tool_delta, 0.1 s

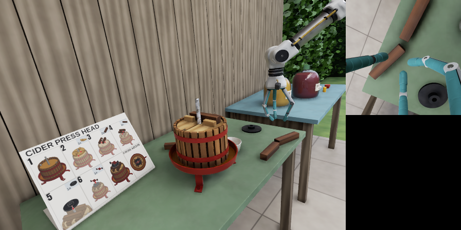R 448 352 848, 2 100 -2, -62 2 78, 34, tips 0 -38 199, 13 8 199, -14 8 199. Base. Camera 493, -4 30 95, 99 14 0

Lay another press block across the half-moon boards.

R447481533499500527501t500500500i500500500m500500500 B500500500
